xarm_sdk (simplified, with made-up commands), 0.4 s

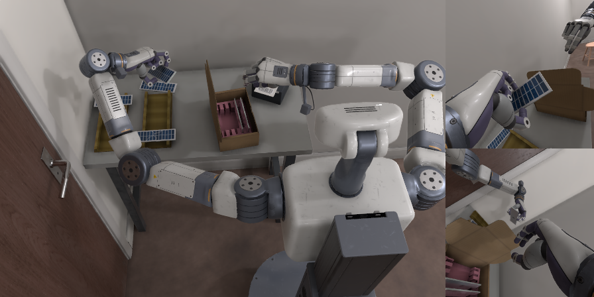R 456 186 1089, 46 51 -73, -2 83 56, 20, tips 15 30 124, 24 64 125, 6 64 125, -10 40 66, -21 39 59. L 523 465 1084, 2 -51 -86, -66 64 -39, 28, tips 16 -18 108, 16 -76 108, 6 -45 63, -10 -43 56, -22 -42 51. Base. Camera -432 289 2049, 56 0 -83, -5 -100 -4
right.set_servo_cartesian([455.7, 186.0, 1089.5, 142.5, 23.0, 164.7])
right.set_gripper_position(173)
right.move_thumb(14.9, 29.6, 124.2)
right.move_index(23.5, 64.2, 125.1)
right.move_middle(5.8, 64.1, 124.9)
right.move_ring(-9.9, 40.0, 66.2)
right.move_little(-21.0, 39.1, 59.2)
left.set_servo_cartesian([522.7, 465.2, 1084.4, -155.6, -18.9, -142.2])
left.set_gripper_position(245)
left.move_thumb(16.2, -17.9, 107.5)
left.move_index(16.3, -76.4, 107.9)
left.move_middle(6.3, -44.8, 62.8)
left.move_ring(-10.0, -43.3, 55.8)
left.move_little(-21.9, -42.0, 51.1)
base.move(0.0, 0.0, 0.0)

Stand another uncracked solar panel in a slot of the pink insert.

right.set_servo_cartesian([444.7, 173.8, 1143.2, 131.4, 20.3, 156.7])
right.set_gripper_position(174)
right.move_index(23.5, 64.3, 125.1)
right.move_middle(5.8, 64.2, 124.9)
right.move_ring(-9.9, 40.1, 65.7)
right.move_little(-21.1, 39.1, 59.0)
left.set_servo_cartesian([507.7, 380.5, 1131.6, -144.6, -16.6, -160.3])
left.set_gripper_position(109)
left.move_thumb(16.5, -29.1, 105.1)
left.move_index(18.1, -64.5, 104.1)
left.move_middle(6.3, -44.4, 63.1)
left.move_ring(-10.1, -43.6, 55.6)
left.move_little(-21.5, -42.0, 51.0)
base.move(-0.1, 0.0, 0.0)
